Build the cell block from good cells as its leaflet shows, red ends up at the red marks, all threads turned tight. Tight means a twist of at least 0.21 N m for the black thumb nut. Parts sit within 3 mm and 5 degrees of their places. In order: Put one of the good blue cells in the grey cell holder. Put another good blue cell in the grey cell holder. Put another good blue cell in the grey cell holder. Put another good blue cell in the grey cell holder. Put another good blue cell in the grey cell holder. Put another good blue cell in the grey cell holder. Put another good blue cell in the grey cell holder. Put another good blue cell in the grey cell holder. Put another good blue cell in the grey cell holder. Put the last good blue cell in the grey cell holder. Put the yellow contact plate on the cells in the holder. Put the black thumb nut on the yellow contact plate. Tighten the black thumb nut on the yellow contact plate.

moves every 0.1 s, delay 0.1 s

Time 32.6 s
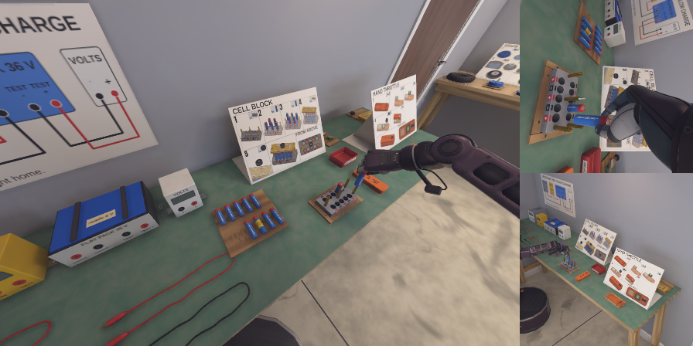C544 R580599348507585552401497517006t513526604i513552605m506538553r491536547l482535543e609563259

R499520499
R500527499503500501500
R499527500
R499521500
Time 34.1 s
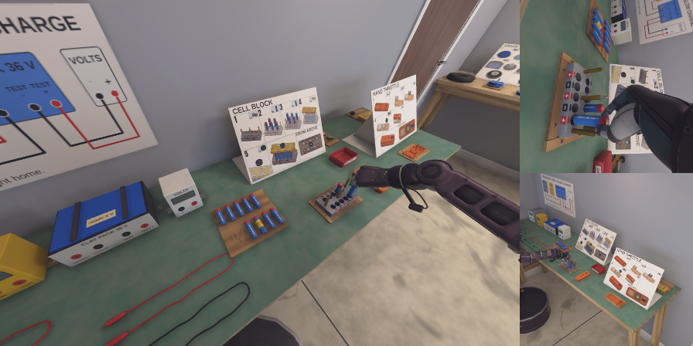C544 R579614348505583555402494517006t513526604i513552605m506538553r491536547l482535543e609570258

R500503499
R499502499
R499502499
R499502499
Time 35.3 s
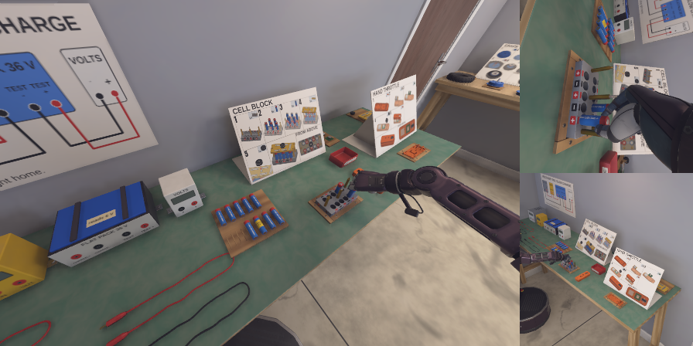C544 R580619348504583555402494517006t513526604i513552605m506538553r491536547l482535543e608572258

R499500499
hold
hold
Rt502509497i501491497r500501499
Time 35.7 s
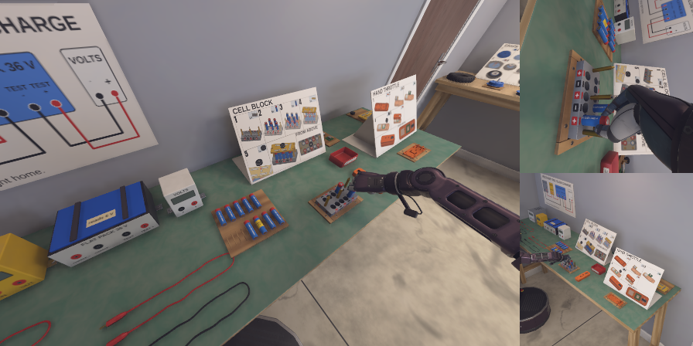C544 R580620348505583555402494517006t513526604i513552605m506538553r491536547l482535543e608572258

Rt501504499i501496499
Rt500499500i500501500r500499500
Rt499498500i500502500r500499501
Rt500497500i500503500
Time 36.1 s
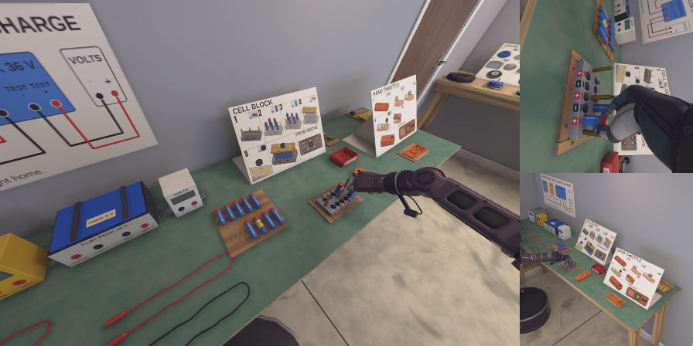C544 R580620348505583555402494517009t513524604i513554606m506538553r491535547l482535542e608572258

Rt500498500i500502500
Rt500499500i500502500m500500501l500500501
R499495500
R499488500m500499504r500499503
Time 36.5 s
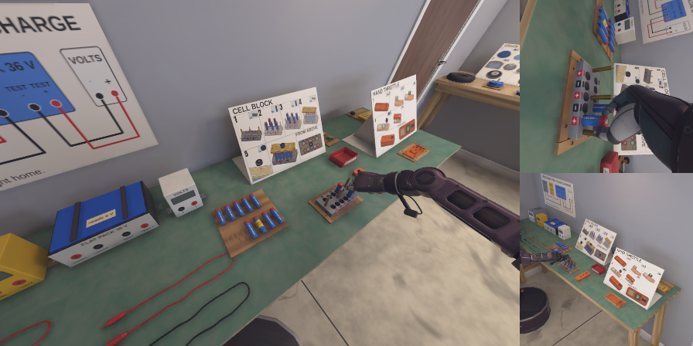C544 R580619348505583555402494517012t513523604i513556606m506538554r491535548l481535543e608571258

R495476498499499500500m500499506l501498503
R489465496498498500500m499499506l501497504
R473468492496494500500i499500500m499500505r500498503l501498504
R453481487494490500500m500500502l500500503
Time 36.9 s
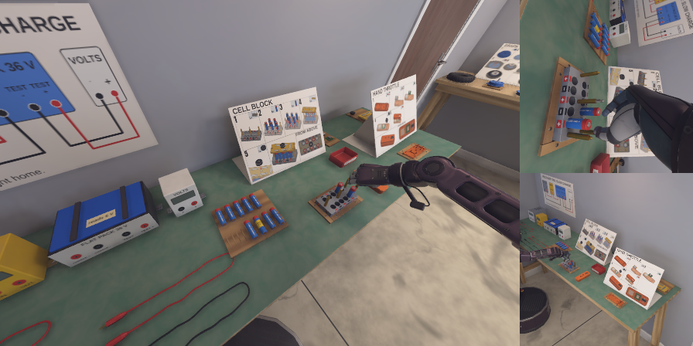C544 R575608347503584553401495513011t513522604i513556606m505536560r491534551l482533547e609567258

R438494484492487499500m500500502r500499502l500500502e493493517
R434499483491486499500r500500502e490494522
R435499482490485499500l500500501e487496525
R435499481490485499500r500501501l500500501e483498529
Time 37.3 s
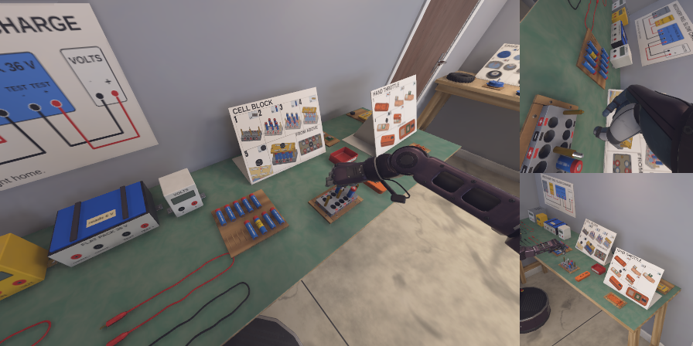C544 R553607341496590544400497498011t513522604i512556606m505536562r492533554l482533549e607565264

R434499481491485498500r500501501e480497531
R434500482491485497500e474496536
R434500482491486497500e470495537
R434499482491486497500
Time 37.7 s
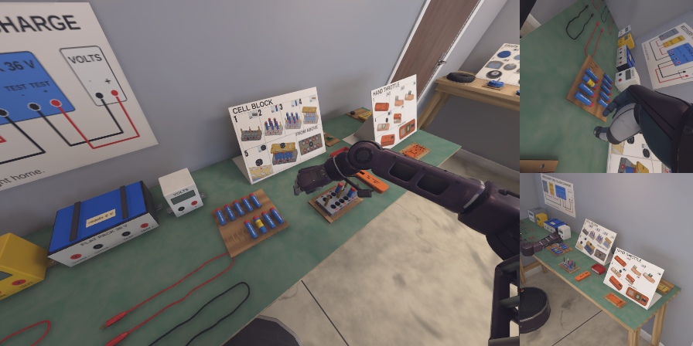C544 R524606332491595529403499475011t513522604i512556606m505536562r492533555l482533550e595562280

R434499482492486497500
R435500482492486496500
R439505483493487496500
R447514484494489496500e455505525
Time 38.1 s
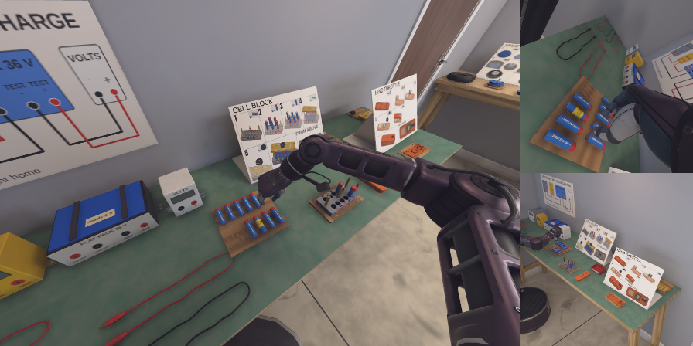C544 R499607325492598517410500457011t513522604i512556606m505536562r492533555l482533550e578562295

R462521488495492498500e466509516
R480522494498496499500e480511508
R492519497499498500500e493510502
R498512499e498507500
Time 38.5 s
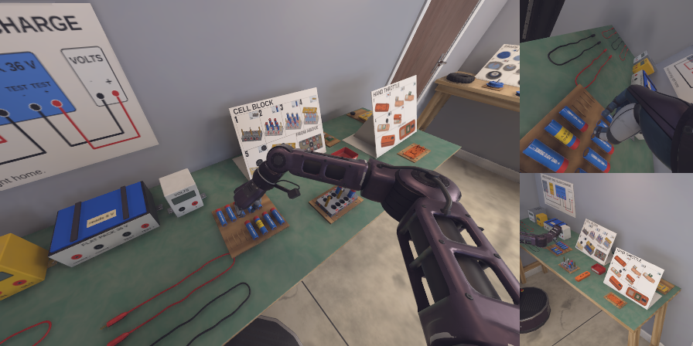C544 R489616322494599512413500450011t513522604i512556606m505536562r492533555l482533550e568566299

R499507499
R499504499
hold
hold
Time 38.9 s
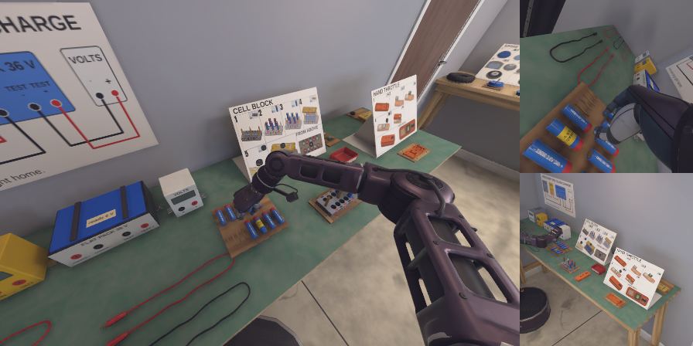C544 R488618321493599511413500450011t513522604i512556606m505536562r492533555l482533550e568568299

R499500499
R499504499501500500500
R499510499
R500518498
R499523498
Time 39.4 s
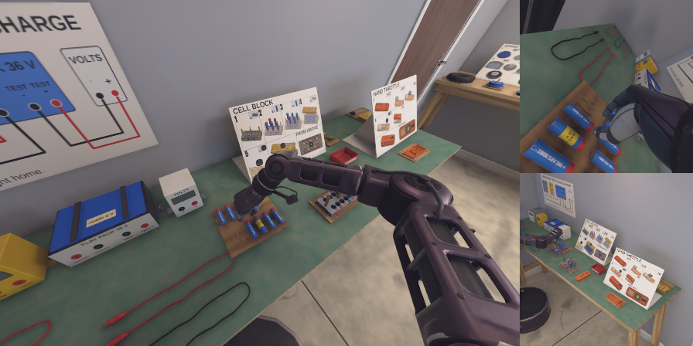C544 R489622321493599512413500450011t513522604i512556606m505536562r492533555l482533550e568570299

R499522498
R499517499
R499511499
R499507499
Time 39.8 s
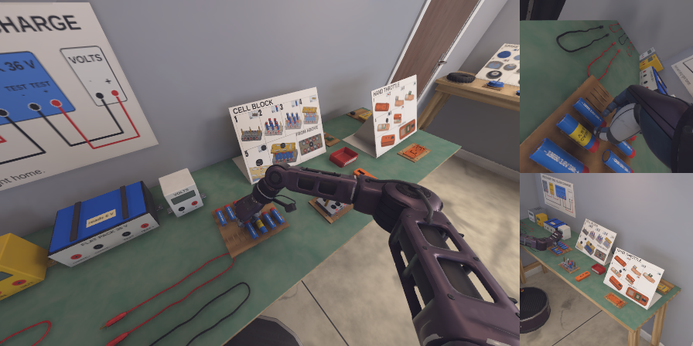C544 R488629321493599512413500450011t513522604i512556606m505536562r492533555l482533550e567575298

hold
R499502500
hold
Rt500504500i501494500
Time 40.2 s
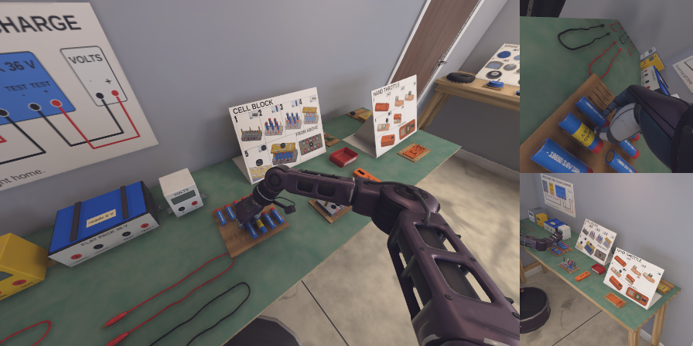C544 R488630321493599512413500450011t513523604i512556606m505536562r492533555l482533550e567575298

hold
Ri501494500
Rt500501500i500496499
Rt500502499m500500499r500500499l501500499
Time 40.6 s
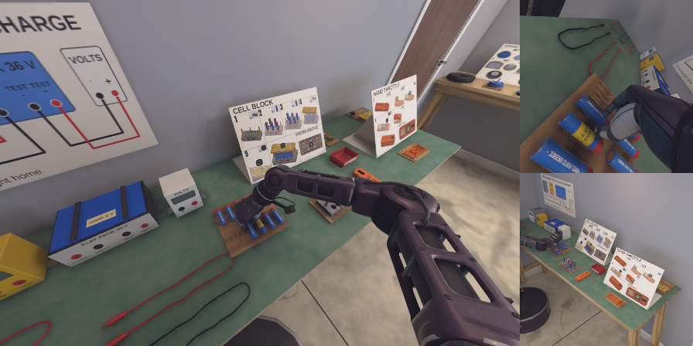C544 R488630321493599512413500450007t513525605i513553606m505536562r492533555l482533550e567575298

Rm500500498
R500497499499500499500r500501498
R501493498497500498500m500500498l500500499
R501488497495500497500
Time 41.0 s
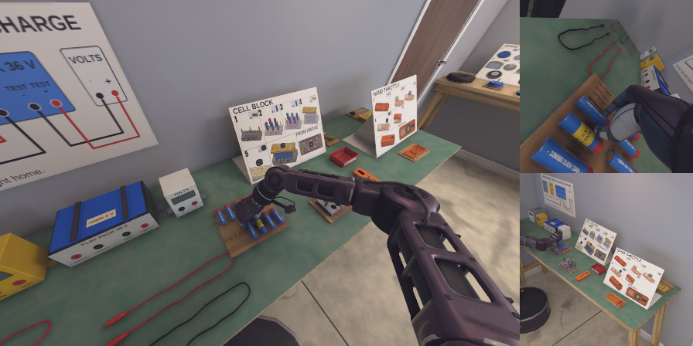C544 R489629321494599511413500450007t513524604i513552606m505536560r492534553l482533549e566575298

R501486495494500496500
R502485493494500496500e499487503
R503485491494499497500
R505487489494500497500
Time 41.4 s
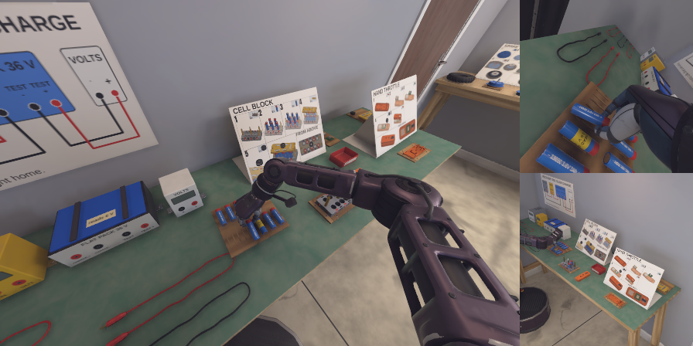C544 R490624318499600502413500450007t513524604i513552606m505536560r492534553l482533548e566570299

R506488488494500496500
R504492490495500497500
R502496495
R500499498
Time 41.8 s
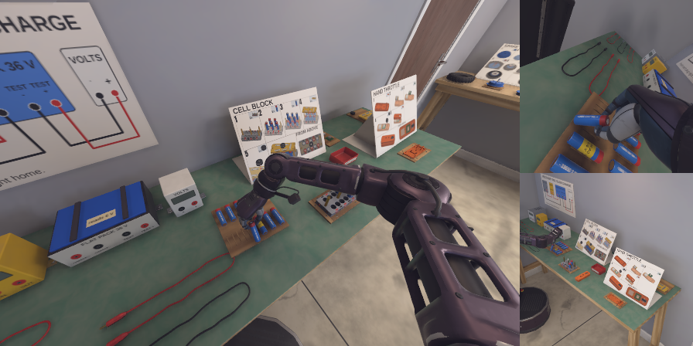C544 R492620315502600496414500450007t513524604i513552606m505536560r492534553l482533548e567568299

hold
hold
hold
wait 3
R496504504502500501500
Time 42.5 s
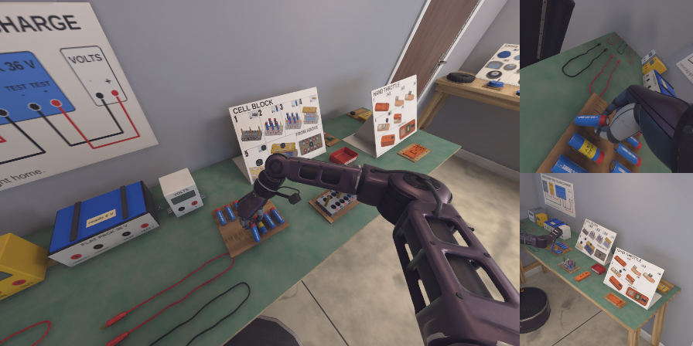C544 R492620315502600496414500450007t513524604i513552606m505536560r492534553l482533548e567568299

R494508508504500502500
R492511510506500503500
R493513509506500503500
R494514508506500503500
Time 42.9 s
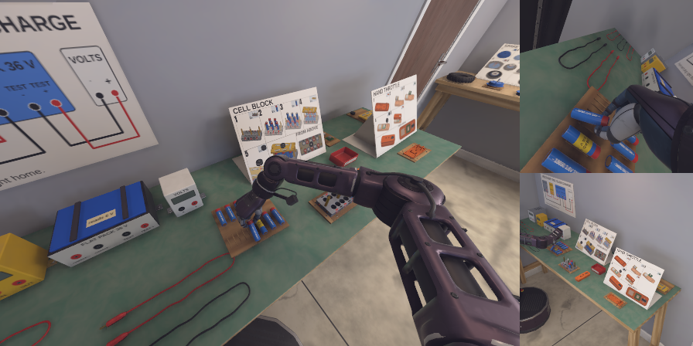C544 R490624319499600502413500450007t513524604i513552606m505536560r492534553l482533548e566571299

R496514506506500503500
R497513503506500504500
R498511501506500503500t500502500i500498500
R498506499504500502500t500501500i500499500
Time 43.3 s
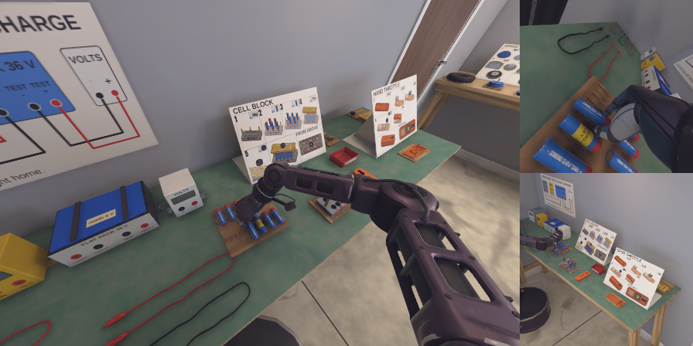C544 R489630321494599510414500450007t513524604i513552606m505536560r492534553l482533548e566575298

R498502499t500499500i500501500
Rt500497500i500503500
hold
hold
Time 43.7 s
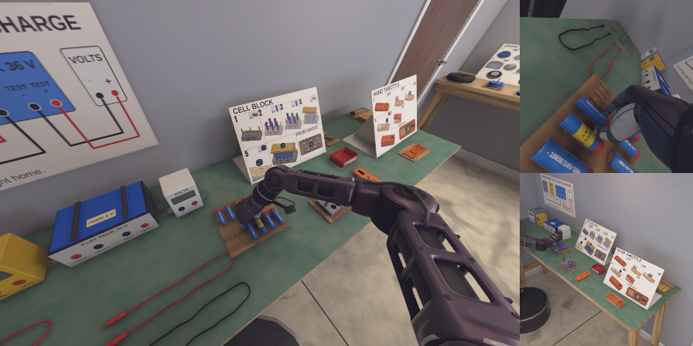C544 R488630321493599512414500450010t513523604i513554606m505536560r492534553l482533548e567576298

hold
hold
R500498500t500498500
R500491500e502492501
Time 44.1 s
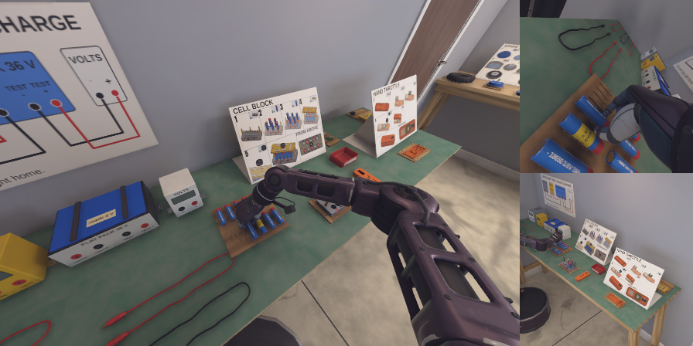C544 R488630321494599512414500450010t513523604i513554606m505536560r492534553l482533548e567575298

R499481500t500498500e503486502
R499475499e503484502
R499474499t500502500i500502499m500500501r500500501l500500501e502485502
R499479499m500500502
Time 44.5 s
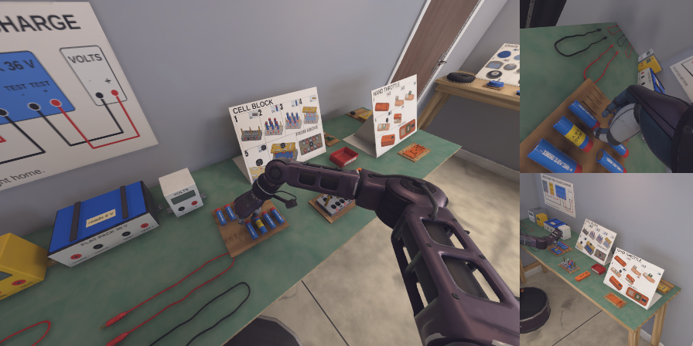C544 R489623321494599512414500450012t513521604i513554606m505536560r492534553l482533548e567571298

R498486499r500500502l500500501
R499493499m500500502l500500501
hold
hold
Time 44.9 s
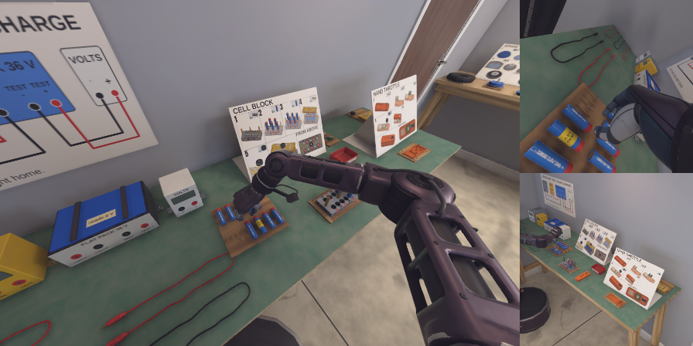C544 R489618321494599512414500450011t513523604i513556605m505536562r492534555l482533550e568568299

hold
R498504499
R498510499501501500500
R498518499
R499523499
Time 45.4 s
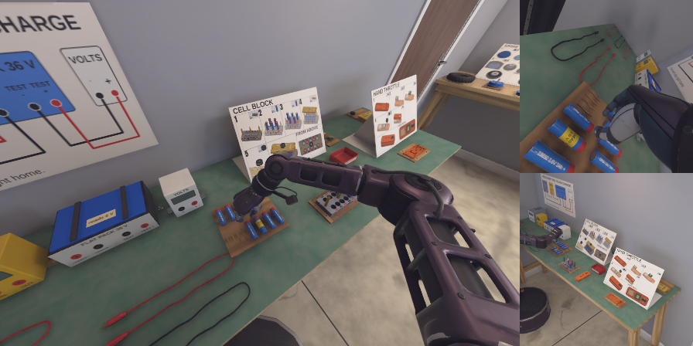C544 R488622321494599512413501451011t513523604i513556605m505536562r492534555l482533550e568570299

R499521499500501501500
R499516499
R500510499500500500500
R499506499
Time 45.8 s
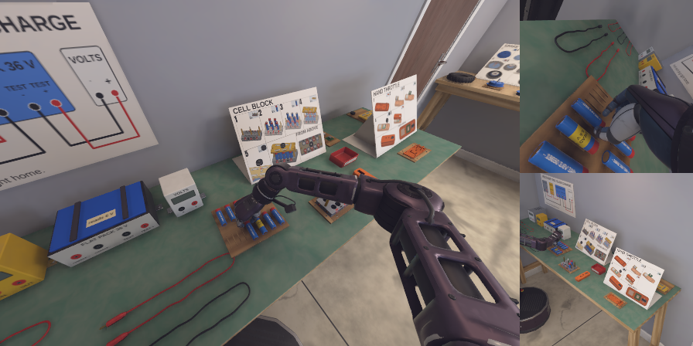C544 R488629321493599512413500451011t513523604i513556605m505536562r492534555l482533550e567574298

R499504499
hold
R499501500
hold
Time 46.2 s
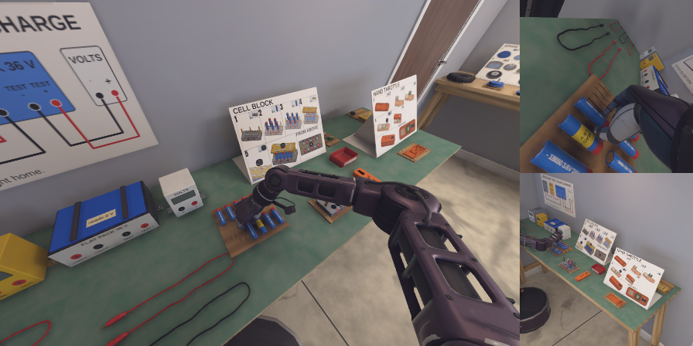C544 R488630321493599512413500451011t513523604i513556605m505536562r492534555l482533550e567575298

Rt500504500i500497500
hold
Ri500497500
Rt500498500i500497500
Ri500497500
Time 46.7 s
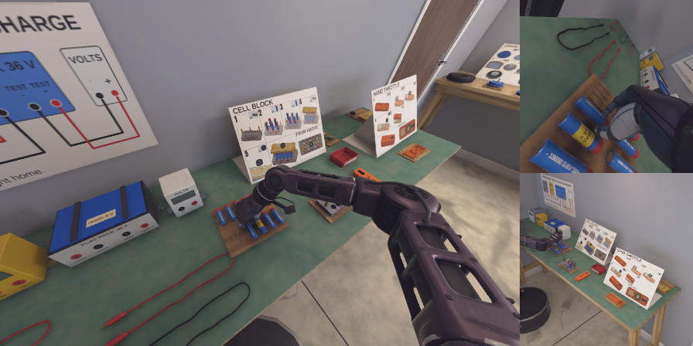C544 R488630321493599512413500451007t513525604i513554605m505536562r492534555l482533550e567575298

Rt500501500i499500500
Rt500504500i500499500m500500499r500500499l501500499
Rm500500498
R500497499499500499500t500504499i500498499r500500498l500500498
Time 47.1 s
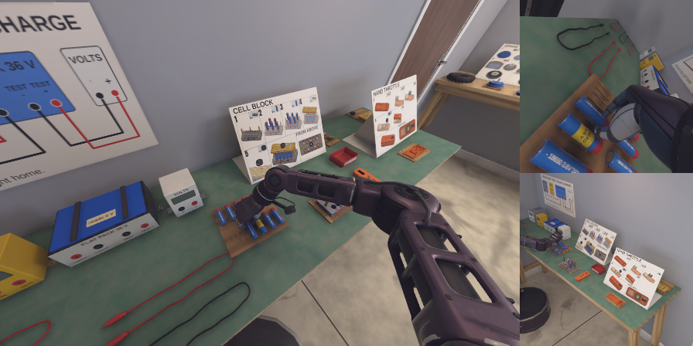C544 R488630321493599512413500451007t513525605i513553605m505536562r492534555l482533549e567575298

R500493498497500498500i500497499m500500498
R500489497495500497500
R501486495494500497500e497488504
R503485494494500496500
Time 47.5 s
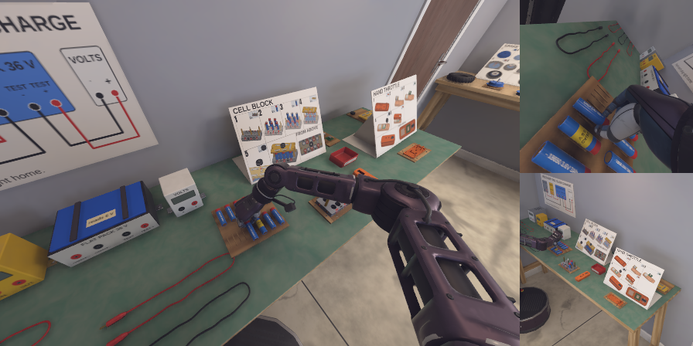C544 R489627320496600508413500451007t513525604i513553605m505537560r492534553l482533548e566572299

R504485491494500496500
R504486489494500497500
R505488488494500497500
R505492490495500497500
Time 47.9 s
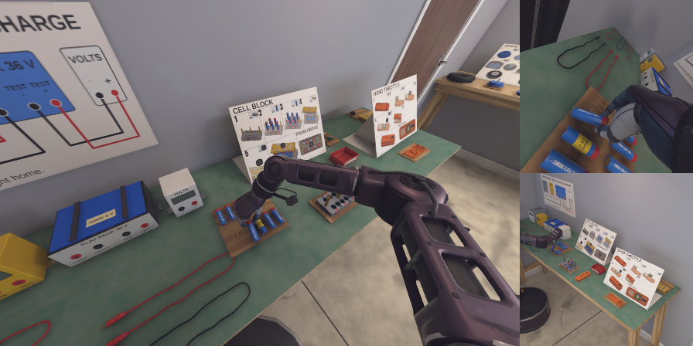C544 R491621316500600499413500451007t513525604i513553605m505537560r492534553l482533548e567569299

hold
R500499498
hold
hold
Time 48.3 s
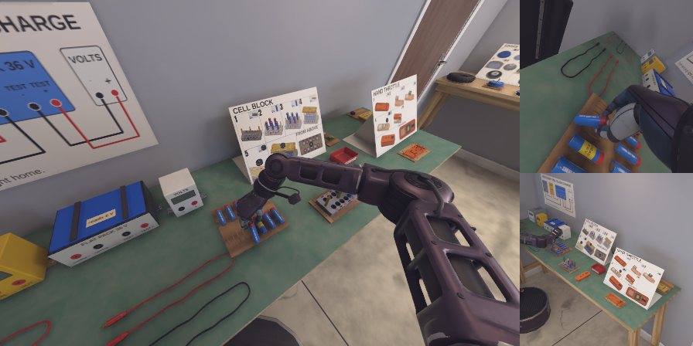C544 R492620314502600496413500451007t513525604i513553605m505537560r492534553l482533548e567568299

Rt501507498i501493498m500500499r500500499l501501499
R499498499t501510497i502490497m500500497r500500498l501501498
R500493500r500500498
R503485501t501510498m500500497r500500498l500500498
R511473503501501501500m500500497r500500498l500500498
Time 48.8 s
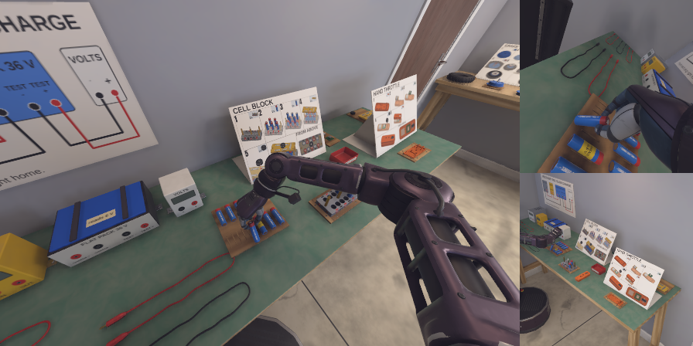C544 R492618315502600496413500451006t513526604i513552605m505537557r492534551l482534546e568567299

R521464506503501502500r500500498
R536464511506503504500e534481484
R549469515510504505500m500501498r500501498l500501499e543485476
R557474517512505506500e546489470
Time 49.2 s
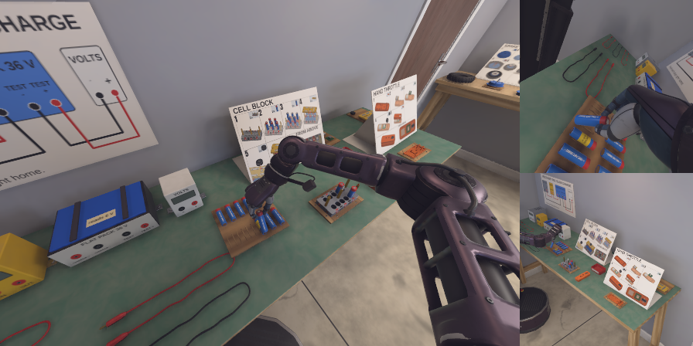C544 R501607317499600500412500453005t513526605i514552605m506537554r492534549l482534544e576562296

R559477518513506507500e545492466
R559481518512506507500
R559484519513506506500
R560490519513506505500
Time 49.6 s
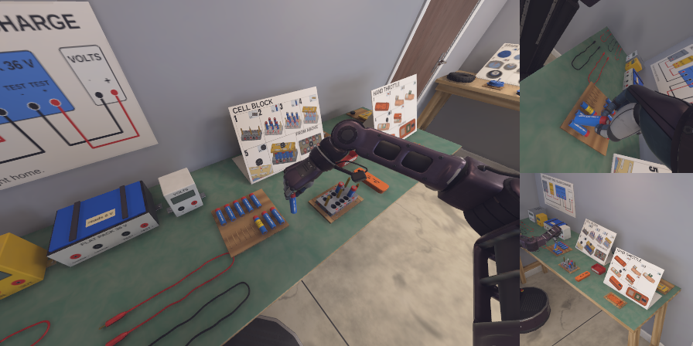C544 R524597326490598518408498460006t513526605i514552605m506538553r492535548l482535544e593558282

R561494520513506505500r500501499l500501499
R561497519513506505500e520505471
R560498519513506505500e516505474
R557499518513506504500e512504480
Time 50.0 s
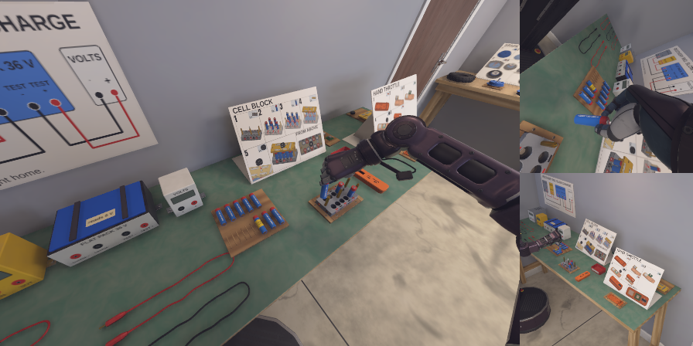C544 R551594335484591538405497468006t513526605i514552605m506538553r492536547l482536543e605561267

R549501516511505503500
R534506511508503502500
R520510506505502501500
R508511503
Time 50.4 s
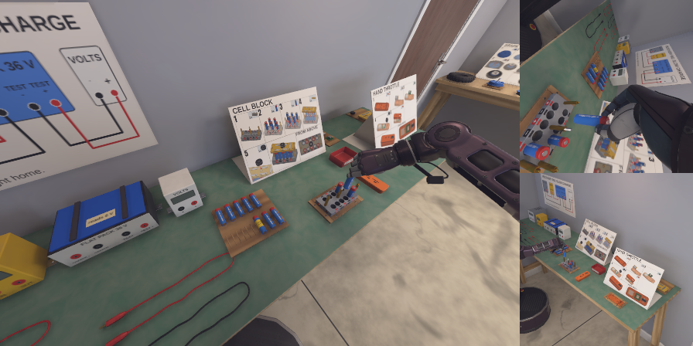C544 R569595342482584551404496473006t513526605i514552605m506538553r492536547l482536543e607564263

R502508501
R499504500
R498502499
hold
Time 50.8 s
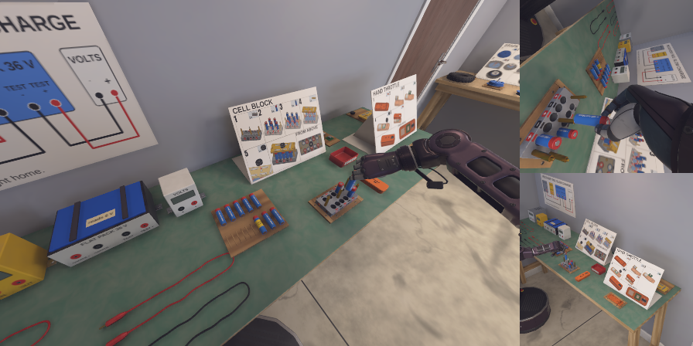C544 R571598342483584552404496473006t513526605i514552605m506538553r492536547l482536543e607565263

hold
hold
Rt502510497
hold
hold
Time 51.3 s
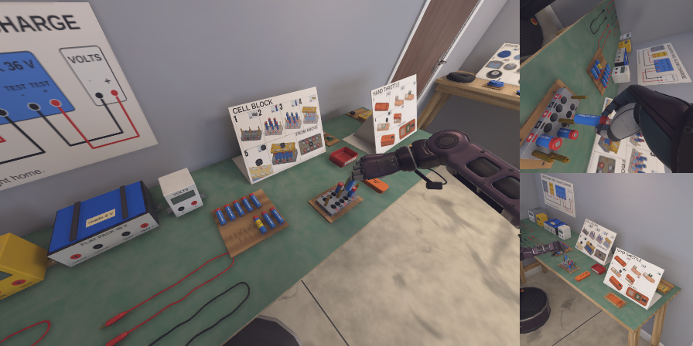C544 R571599342483584552404497473006t513526605i514552605m506538553r492536547l482536543e607565263

hold
R498504499501500499500
R498511499502501499500
R499521499502501499500
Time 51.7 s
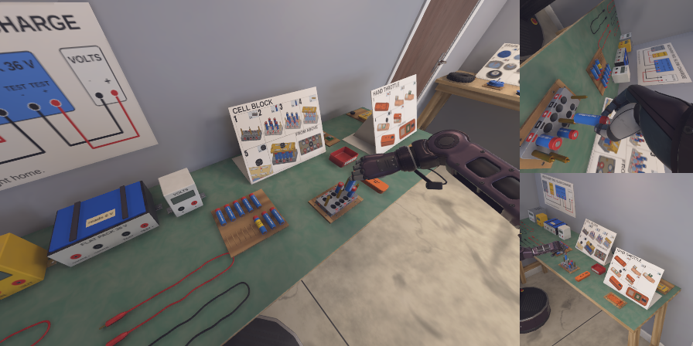C544 R571600342483583553404497473006t514527605i514552605m506538553r492536547l482536543e607566263

R499527499
R499527500501500499500
R499521500
R499513499
